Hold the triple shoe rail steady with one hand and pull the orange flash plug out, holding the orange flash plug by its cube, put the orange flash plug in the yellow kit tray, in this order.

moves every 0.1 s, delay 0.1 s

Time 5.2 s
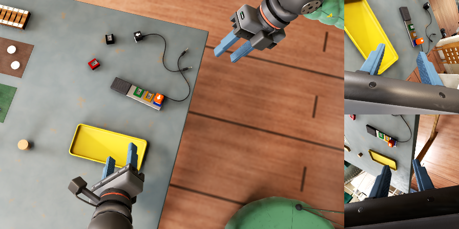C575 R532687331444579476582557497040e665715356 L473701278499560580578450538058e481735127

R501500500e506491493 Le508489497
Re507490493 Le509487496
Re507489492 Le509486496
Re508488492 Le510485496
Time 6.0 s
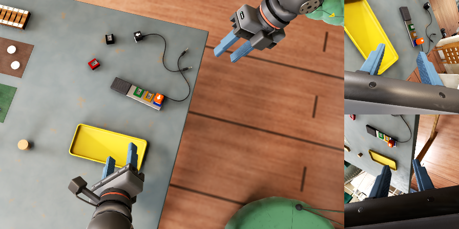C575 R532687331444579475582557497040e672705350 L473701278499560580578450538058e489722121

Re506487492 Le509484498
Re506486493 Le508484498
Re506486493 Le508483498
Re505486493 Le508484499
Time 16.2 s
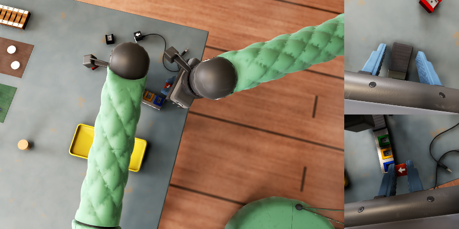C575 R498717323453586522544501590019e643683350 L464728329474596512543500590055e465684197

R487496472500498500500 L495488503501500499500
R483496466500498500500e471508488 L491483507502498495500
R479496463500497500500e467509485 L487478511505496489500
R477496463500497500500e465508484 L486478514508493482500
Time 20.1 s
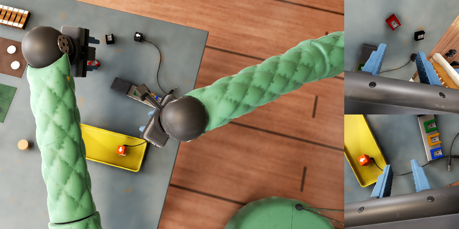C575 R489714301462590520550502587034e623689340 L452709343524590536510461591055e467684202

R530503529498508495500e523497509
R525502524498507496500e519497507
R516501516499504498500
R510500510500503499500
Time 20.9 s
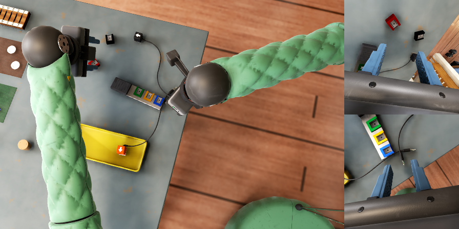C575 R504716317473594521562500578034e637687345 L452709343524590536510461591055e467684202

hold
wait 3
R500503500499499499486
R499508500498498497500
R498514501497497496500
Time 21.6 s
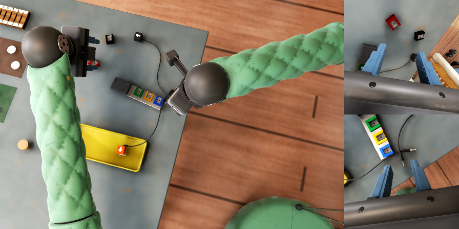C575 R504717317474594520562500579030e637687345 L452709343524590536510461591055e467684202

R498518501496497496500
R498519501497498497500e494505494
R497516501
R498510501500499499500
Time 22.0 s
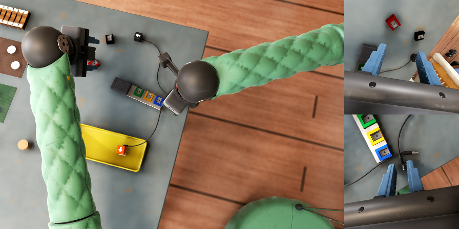C575 R503725318478596515559501581020e635688344 L452709343524590536510461591055e467684202

R500506501
R501502500
hold
hold
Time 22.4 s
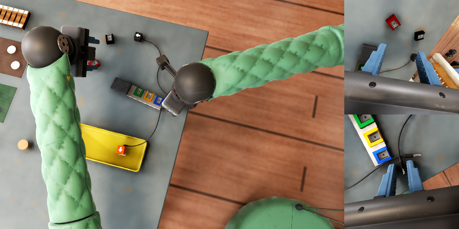C575 R502728318479597515558500581020e635688343 L452709343524590536510461591055e467684202

hold
R501499500500500500496
R501500500
R501500499500500501496
R501499499
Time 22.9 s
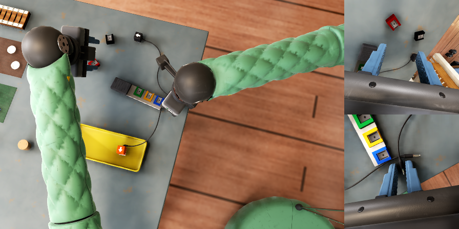C575 R502728319479597515558500581012e635688343 L452709343524590536510461591055e467684202

R501498500500500500497
hold
R501499499500500500497
R501498499
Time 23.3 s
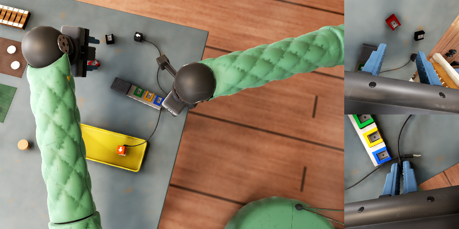C575 R502728319479597515558500581006e635688343 L452709343524590536510461591055e467684202

R501494500
R502489503500497500500
R506488508500491500500
R510490514500486500506e512488513
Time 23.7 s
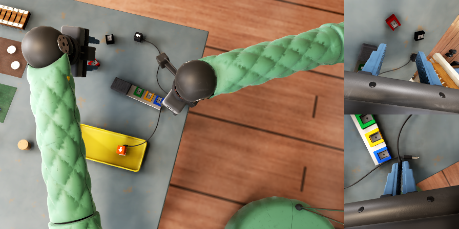C575 R502726319478597514555500583006e635687344 L452709343524590536510461591055e467684202

R513495519499482500500e517487514
R514498521500480500500
R514499522500478500500
R513499521500479500500
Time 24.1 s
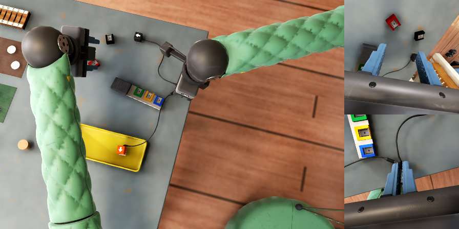C575 R507724328475597508530500595006e643681351 L452709343524590536510461591055e467684202

R512500521500479500500
R510500519500480500500
R507500515500485500500
R503500509499490501500
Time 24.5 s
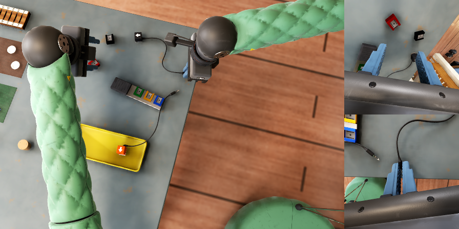C575 R512725337474597500500500600006e650673358 L452709343524590536510461591055e467684202

R502500507500492500500e498490507
R501499505500493500500e493474517
R501499505500493500500e489454527
R501499505500493500500e486445529
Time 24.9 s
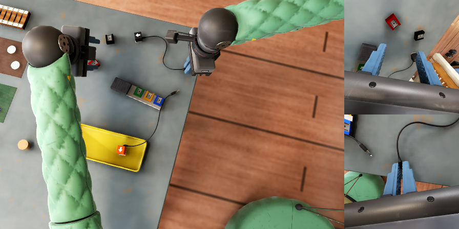C575 R512726340474596497488500599006e651666363 L452709343524590536510461591055e467684202

R502500505500494500500e483444526
R502501504500495500500e479446522
R501501504500495500500e475442520
R502501505499496500500e475447515
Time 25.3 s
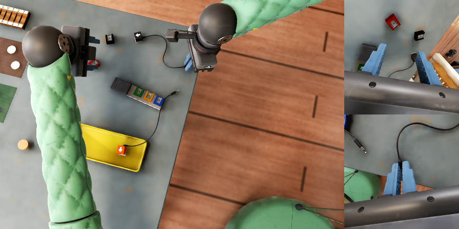C575 R513727342474596495480500598006e646642374 L452709343524590536510461591055e467684202

R503503505e482469507
R502504502500499499500e488491501
Re492501499
hold
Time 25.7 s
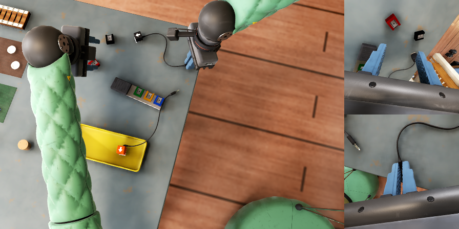C575 R513729344475597493477500597006e640627378 L452709343524590536510461591055e467684202

hold
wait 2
R500499497
hold
R500499497
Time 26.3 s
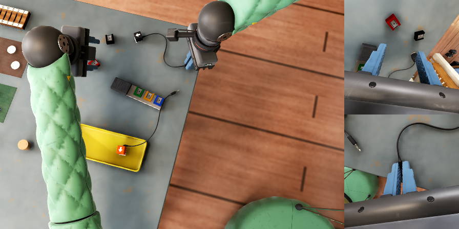C575 R513729343475597494477500597006e640627378 L452709343524590536510461591055e467684202

hold
hold
R500499499500500500522
hold
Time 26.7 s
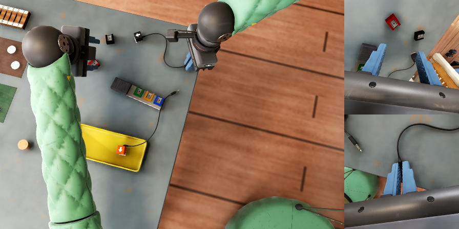C575 R513729343475597494477500597006e640627378 L452709343524590536510461591055e467684202

hold
hold
hold
hold
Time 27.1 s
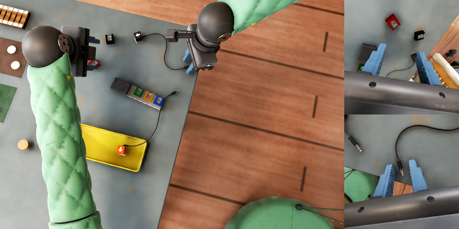C575 R513729343475597494477500597028e639627378 L452709343524590536510461591055e467684202

R501498499
R501495499
R501490499
R503481499
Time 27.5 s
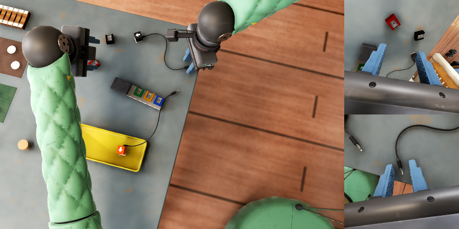C575 R513728343475597494477500597028e640626378 L452709343524590536510461591055e467684202

R506472499
R511465498
R516462497
R515465496
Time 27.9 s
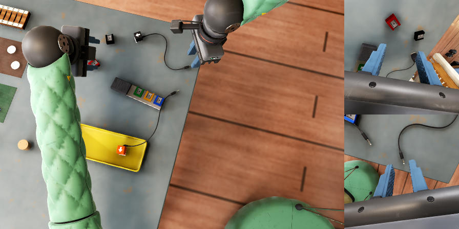C575 R516716343475597494477500597028e644621380 L452709343524590536510461591055e467684202

R513471497
R508480497
R505488498
R502494498 L500499499
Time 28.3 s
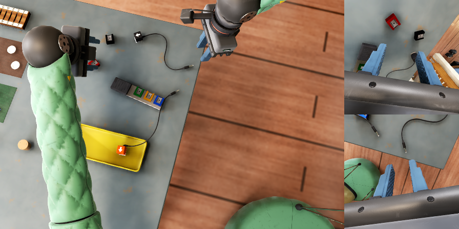C575 R521705342475597494477500597028e650615381 L452709343524590536510461591055e467684202

hold
hold
hold
hold
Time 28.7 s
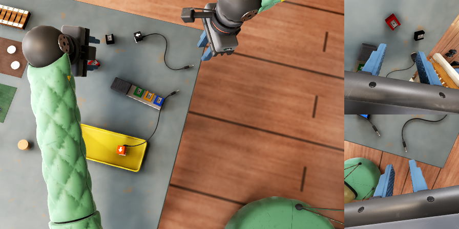C575 R521704342475597494477500597028e651614381 L452709343524590536510461591055e467684202

hold
R500498499
hold
hold
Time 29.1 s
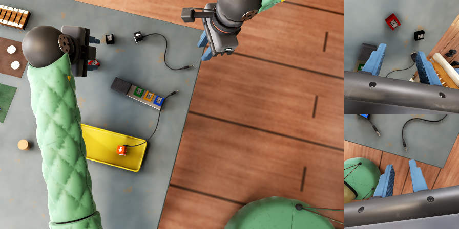C575 R521704342475597493477500597028e651614381 L452709343524590536510461591055e467684202

done
